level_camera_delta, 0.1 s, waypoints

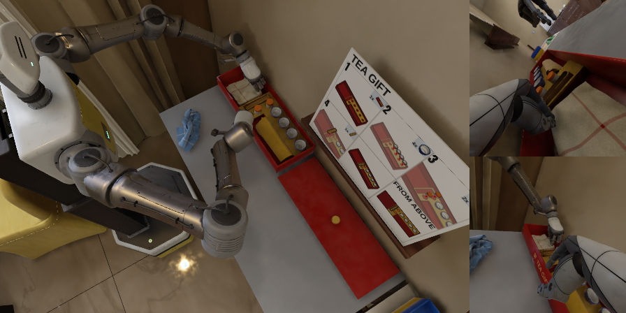R -48 1016 556, -14 98 13, 27 -9 96, 21, tips 14 24 134, 16 76 135, 7 47 80, -11 44 72. L 37 1129 821, 32 94 -6, -43 20 88, 0, tips 17 -42 134, 20 -52 135, 7 -48 74, -11 -45 66. Base. Camera 1169, -6 92 39, 100 6 0

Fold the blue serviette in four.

R500500500500500500499t500501499i501500500m500500500r500501499 L502505495500500501501t504479491i502518491m500500496r500498495 B501501500
